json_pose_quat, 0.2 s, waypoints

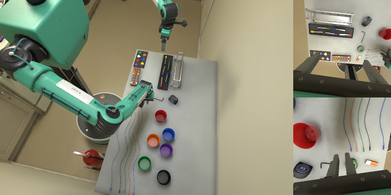R 512 -28 143, 1 0 -100, -98 -20 -1, 16. L 556 273 428, 0 0 -100, 0 -100 0, 110. Camera 656 -499 1182, -13 44 -89, 96 28 0
{"right": {"position": [0.512, -0.028, 0.143], "rotation": [0.004, -0.773, 0.634, -0.003], "gripper": 0.016}, "left": {"position": [0.556, 0.273, 0.428], "rotation": [0.001, 1.000, 0.000, 0.002], "gripper": 0.110}}

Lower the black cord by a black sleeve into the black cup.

{"right": {"position": [0.420, -0.006, 0.131], "rotation": [0.003, -0.776, 0.630, -0.001]}, "left": {"position": [0.556, 0.274, 0.428], "rotation": [-0.001, 1.000, 0.000, -0.001]}}
